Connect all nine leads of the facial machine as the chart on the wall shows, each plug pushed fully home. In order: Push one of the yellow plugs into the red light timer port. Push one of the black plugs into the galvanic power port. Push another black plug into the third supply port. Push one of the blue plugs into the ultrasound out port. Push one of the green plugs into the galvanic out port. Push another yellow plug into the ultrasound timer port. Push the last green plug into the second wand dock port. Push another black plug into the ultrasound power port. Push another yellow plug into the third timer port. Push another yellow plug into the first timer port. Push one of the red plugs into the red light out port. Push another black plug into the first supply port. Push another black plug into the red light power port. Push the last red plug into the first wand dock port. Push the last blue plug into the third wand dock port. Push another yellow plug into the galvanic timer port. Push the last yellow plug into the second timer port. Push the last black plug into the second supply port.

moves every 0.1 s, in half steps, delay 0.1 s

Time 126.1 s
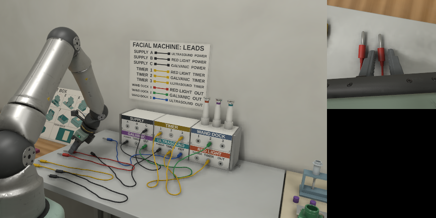C514 R403624536445583510518500598024e421505475

hold
R500500500500500500476
hold
hold
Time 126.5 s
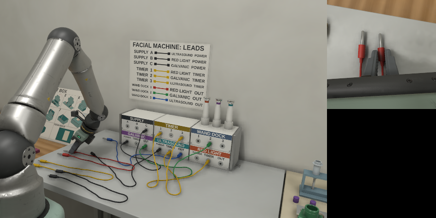C514 R403624536445583511518500598012e421505475

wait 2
R500498500
R500494500
R500484500
R502470501500502500500
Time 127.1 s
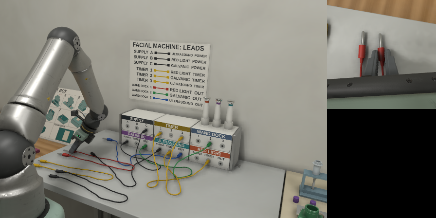C514 R403623536445583511518500598012e421505475

R507450499500510500500
R514432497500518500500
R529418492498524499500
R546412489498528499500
